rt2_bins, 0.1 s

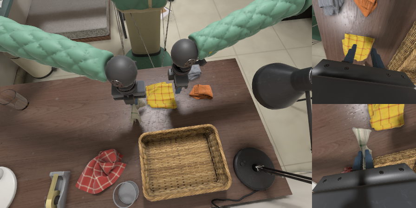R 731 -59 164, 0 2 -100, 1 100 2, 9. L 659 130 132, 0 -1 -100, 100 0 0, 43. Base. Camera 997 16 740, -40 2 -92, 9 100 -1

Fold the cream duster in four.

0 130 131 124 134 128 128 245 128 128 128 128 128 128 154 128 128 128
